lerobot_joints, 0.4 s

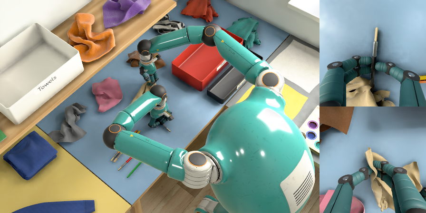R joints 121 41 -102 62 -69 73 43, 632 -110 31, -3 1 -100, -100 1 3, 0, tips 0 -5 143, 12 6 145, -12 6 145. L joints 111 43 -86 106 -95 77 172, 451 23 -2, 1 -1 -100, 10 100 -1, 6, tips 0 13 128, 12 -10 130, -12 -10 130. Torso joints 363. Base. Camera -264 768 1614, 39 -41 -82, -76 -65 -4
{"right_j1.pos": 121.4, "right_j2.pos": 41.0, "right_j3.pos": -101.9, "right_j4.pos": 61.9, "right_j5.pos": -69.0, "right_j6.pos": 73.0, "right_j7.pos": 42.9, "right_grip.pos": 0, "right_thumb_x.pos": 0.0, "right_thumb_y.pos": -5.0, "right_thumb_z.pos": 143.1, "right_index_x.pos": 11.5, "right_index_y.pos": 6.5, "right_index_z.pos": 144.9, "right_middle_x.pos": -11.5, "right_middle_y.pos": 6.4, "right_middle_z.pos": 145.0, "left_j1.pos": 111.0, "left_j2.pos": 43.4, "left_j3.pos": -86.4, "left_j4.pos": 105.7, "left_j5.pos": -94.8, "left_j6.pos": 76.6, "left_j7.pos": 171.6, "left_grip.pos": 5, "left_thumb_x.pos": 0.0, "left_thumb_y.pos": 13.0, "left_thumb_z.pos": 128.5, "left_index_x.pos": 11.5, "left_index_y.pos": -9.6, "left_index_z.pos": 129.7, "left_middle_x.pos": -11.5, "left_middle_y.pos": -10.1, "left_middle_z.pos": 129.8, "t1.pos": 363.5, "forward.pos": 0.0, "left.pos": 0.0, "turn_left.pos": 0.0}

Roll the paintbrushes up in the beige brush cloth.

{"right_j1.pos": 121.4, "right_j2.pos": 41.0, "right_j3.pos": -101.9, "right_j4.pos": 61.8, "right_j5.pos": -69.0, "right_j6.pos": 73.0, "right_j7.pos": 42.9, "right_grip.pos": 0, "right_thumb_x.pos": 0.0, "right_thumb_y.pos": 3.9, "right_thumb_z.pos": 138.4, "right_index_x.pos": 11.5, "right_index_y.pos": -2.1, "right_index_z.pos": 141.1, "right_middle_x.pos": -11.5, "right_middle_y.pos": -2.6, "right_middle_z.pos": 140.9, "left_j1.pos": 125.1, "left_j2.pos": 41.9, "left_j3.pos": -104.1, "left_j4.pos": 105.4, "left_j5.pos": -85.6, "left_j6.pos": 62.0, "left_j7.pos": 171.7, "left_grip.pos": 2, "left_thumb_x.pos": 0.0, "left_thumb_y.pos": 11.4, "left_thumb_z.pos": 127.6, "left_index_x.pos": 11.5, "left_index_y.pos": -8.5, "left_index_z.pos": 128.9, "left_middle_x.pos": -11.5, "left_middle_y.pos": -8.6, "left_middle_z.pos": 129.1, "t1.pos": 363.6, "forward.pos": 0.0, "left.pos": 0.1, "turn_left.pos": 0.0}
